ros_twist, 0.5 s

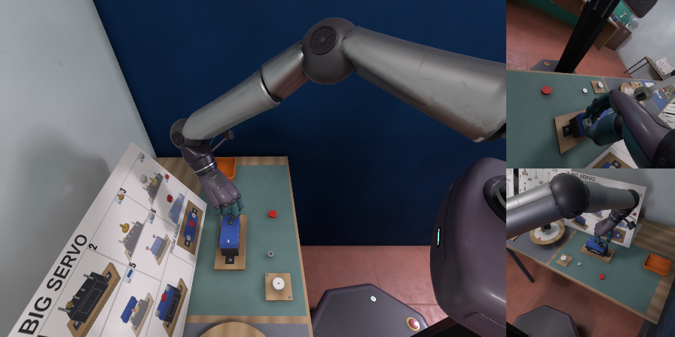R 555 123 91, 0 1 -100, -99 14 0, 8, tips 12 35 124, 24 59 125, 6 57 125, -10 43 56, -22 42 51. Base. Camera 257 384 616, 46 -57 -69, -79 -61 -3

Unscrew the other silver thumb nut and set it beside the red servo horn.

twist: {linear: {x: -0.001, y: 0.000, z: 0.000}, angular: {x: 0.00, y: 0.00, z: 0.04}}
gripper: {position: 0.000}
thumb: {thumb_x: -0.001, thumb_y: -0.020, thumb_z: 0.008}
index: {index_x: 0.001, index_y: 0.006, index_z: 0.001}
middle: {middle_x: 0.001, middle_y: 0.009, middle_z: 0.005}
ring: {ring_x: 0.000, ring_y: 0.000, ring_z: 0.000}
little: {little_x: 0.000, little_y: 0.000, little_z: 0.000}
cmd_vel: {linear: {x: 0.000, y: 0.000}, angular: {z: 0.000}}
